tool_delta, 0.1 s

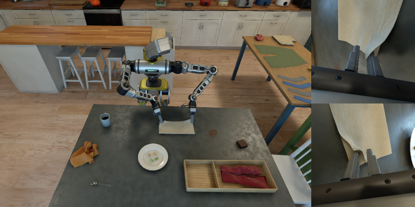R 42 1184 1048, 33 70 -63, -5 -66 -75, 17. L 300 1182 1044, -3 75 -66, 3 66 75, 17. Base. Camera 1210, -1 68 73, 100 1 0

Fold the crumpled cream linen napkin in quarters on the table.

R499494493 L499506495501501500500 B500500500
